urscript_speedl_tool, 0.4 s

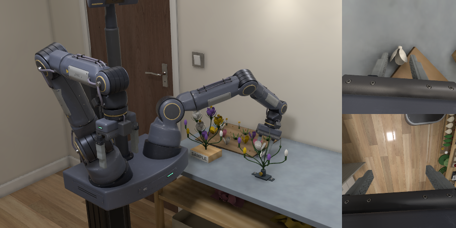R -170 557 1128, 0 100 0, 67 0 74, 110. L 397 945 1914, -36 90 -25, -93 -34 9, 44. Base. Camera 973, -1 36 93, 100 4 0

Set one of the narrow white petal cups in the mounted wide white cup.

speedl(in_tool([0.000, 0.000, 0.000, 0.00, 0.00, 0.00]), a=5) # right
rq_move(0) # right
speedl(in_tool([-0.001, 0.000, 0.000, -0.01, 0.00, 0.00]), a=5) # left
rq_move(166) # left
set_base([0.000, 0.000, 0.000])
